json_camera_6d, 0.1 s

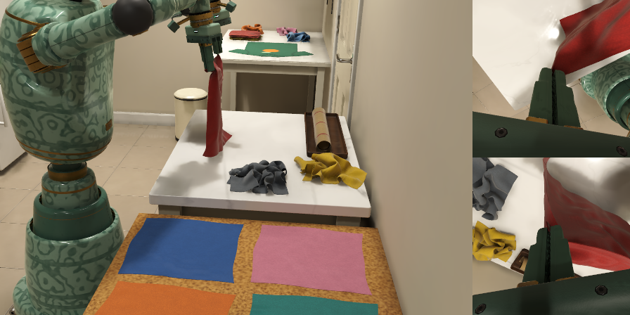R -77 -260 1541, 15 92 36, -63 -19 76, 2. L -60 -349 1742, 16 92 37, -76 35 -54, 2. Base. Camera 1461, 2 -92 -38
{"right": {"position": [-0.077, -0.260, 1.541], "rotation": [-0.762, 0.340, -0.550, -0.628, -0.187, 0.755], "gripper": 0.002}, "left": {"position": [-0.060, -0.349, 1.742], "rotation": [0.626, 0.196, -0.755, -0.763, 0.352, -0.542], "gripper": 0.002}, "base": [0.000, 0.000, 0.000]}

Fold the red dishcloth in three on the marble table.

{"right": {"position": [-0.075, -0.261, 1.539], "rotation": [-0.761, 0.349, -0.547, -0.627, -0.177, 0.759], "gripper": 0.000}, "left": {"position": [-0.057, -0.351, 1.741], "rotation": [0.625, 0.187, -0.758, -0.762, 0.360, -0.539], "gripper": 0.004}, "base": [0.000, 0.000, 0.000]}
